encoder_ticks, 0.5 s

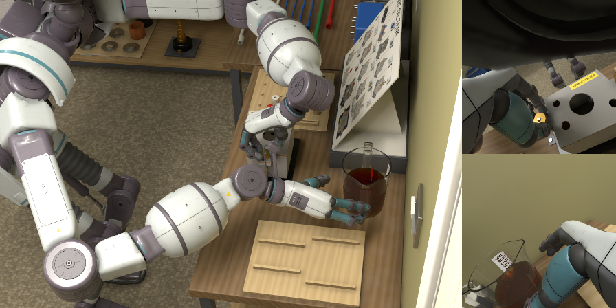R joints 82 56 -58 108 18 -46 129, 879 -229 942, 58 65 -50, 75 -67 0, 116, tips 22 -11 153, 30 126 155, 6 126 154. L joints 122 6 -88 70 126 -105 -108, 672 -141 982, -1 0 -100, 100 5 -1, 15, tips 26 -39 153, 35 -75 155, 7 -74 153. Torso joints 381. Base. Camera 934 -1411 2238, -19 69 -70, 98 20 -7
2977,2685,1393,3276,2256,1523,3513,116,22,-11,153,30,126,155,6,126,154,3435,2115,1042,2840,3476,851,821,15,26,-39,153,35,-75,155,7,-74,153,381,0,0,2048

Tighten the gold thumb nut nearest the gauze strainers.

2978,2685,1393,3277,2256,1523,3513,117,21,-10,153,30,127,155,6,127,154,3437,2112,1040,2840,3473,846,818,22,25,-35,152,35,-79,155,7,-79,153,380,0,0,2048
